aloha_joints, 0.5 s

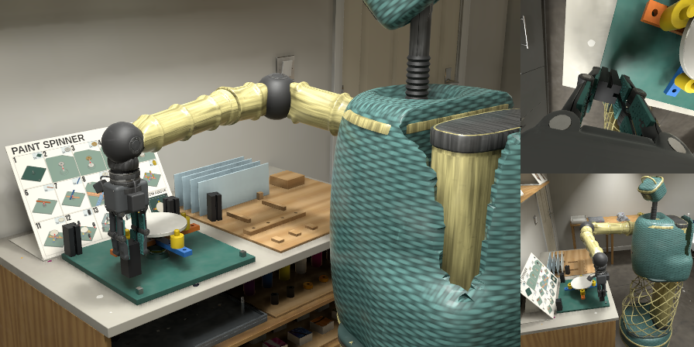R joints 99 -14 89 91 99 86 -80, 469 415 119, -1 0 -100, 9 -100 0, 32. Torso joints 613. Base. Camera -879 1062 731, 77 -57 -29, -60 -80 -1
[1.725, -0.249, 1.547, 1.589, 1.726, 1.505, -1.398, 0.28, 0.613, 0.000, 0.000, 0.000]

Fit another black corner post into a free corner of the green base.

[1.724, -0.247, 1.546, 1.588, 1.726, 1.505, -1.401, 0.19, 0.613, 0.000, 0.000, -0.001]
